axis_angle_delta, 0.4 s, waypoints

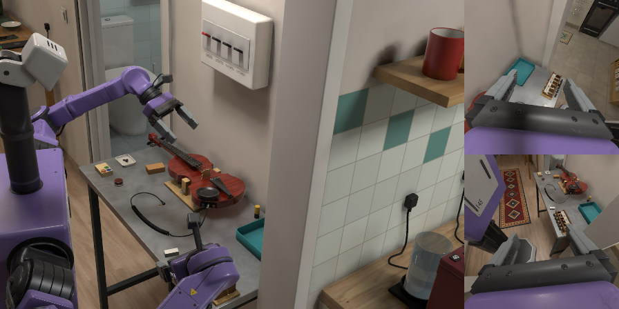R 354 -196 368, -6 84 -54, 97 17 16, 94. L 467 312 406, 55 -63 -55, -77 -63 -5, 94. Base. Camera 158 -1058 1123, 28 82 -49, 95 -30 5

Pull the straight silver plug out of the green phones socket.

right position: -0.1 0.0 0.0
left position: -0.1 0.0 0.1; rotation: 0.29 -0.91 0.28 0.1
base: 4.1 -0.3 -9.5
